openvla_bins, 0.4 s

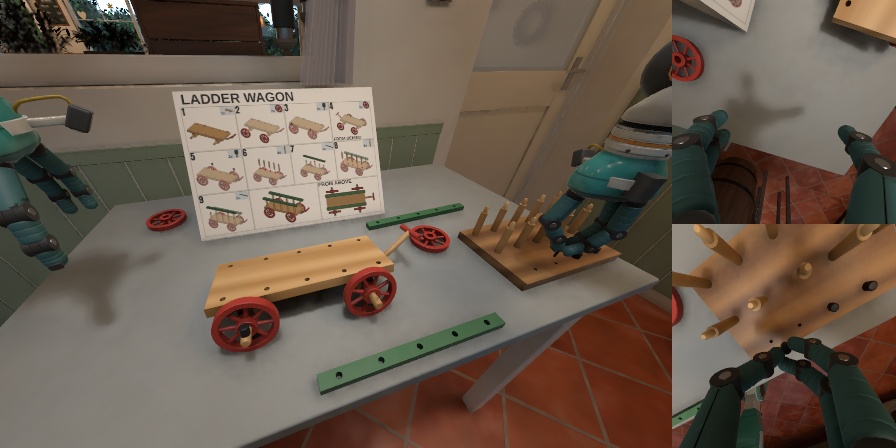R 368 32 359, 1 82 58, 98 10 -16, 0, tips 0 -8 144, 12 12 147, -12 0 143. L -343 1 285, 0 81 59, 57 48 -67, 122, tips 0 70 145, 12 -69 147, -12 -69 147. Base. Head -3 36. Camera 1049, 0 -81 -58

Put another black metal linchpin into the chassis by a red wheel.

59 130 106 119 122 116 0 128 128 128 128 128 128 128 128 128 128 128 128 128 128 128 245 128 128 128 128 128 128 128 128 128 128 128 128 128 128
